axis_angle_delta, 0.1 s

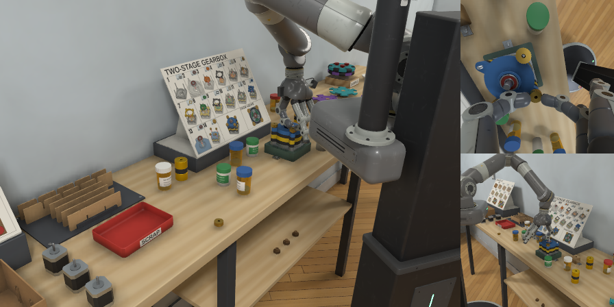R 497 21 112, -10 -3 -99, -96 -24 10, 17, tips 0 -24 158, 30 106 171, 0 17 160, -30 95 176. Base. Camera -662 644 647, 85 -29 -44, -32 -95 1

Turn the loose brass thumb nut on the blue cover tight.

position: 0.1 0.0 -0.1; rotation: 0.00 0.00 1.00 7.0; gripper: 2.0; thumb: 0.0 -0.2 0.0; index: 0.0 -0.1 0.1; middle: 0.0 0.2 0.0; ring: 0.0 0.1 0.0
base: 0.0 0.0 0.0
